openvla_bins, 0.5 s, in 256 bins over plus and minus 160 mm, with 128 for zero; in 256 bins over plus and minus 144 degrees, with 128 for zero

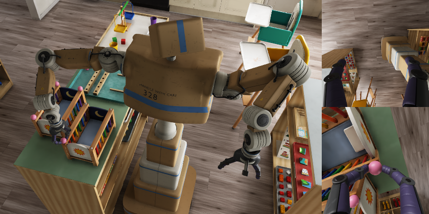R -522 175 1474, -4 65 76, -64 56 -52, 24, tips 0 -21 145, 0 20 146. L 310 255 1092, -4 65 76, -96 -23 15, 126, tips 0 75 146, 0 -74 147. Base. Camera 1439, 4 -65 -76

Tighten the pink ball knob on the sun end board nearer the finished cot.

128 127 127 128 126 126 66 128 107 135 128 156 140 128 128 128 128 128 128 255 128 128 128 128 128 128 128 128 128
